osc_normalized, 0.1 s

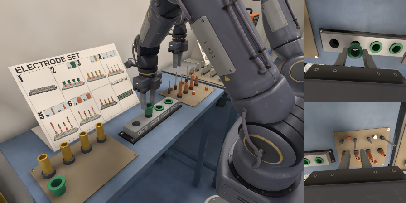R 549 -206 141, 0 0 -100, 0 -100 0, 26. L 469 116 86, -1 0 -100, 0 -100 0, 41. Base. Camera 73 574 448, 55 -67 -50, -77 -64 0

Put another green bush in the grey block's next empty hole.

[0.000, 0.000, 0.000, 0.000, 0.000, 0.000, 0.52, 0.003, 0.002, -0.025, 0.000, 0.000, 0.000, 0.49, 0.000, 0.000, 0.000]
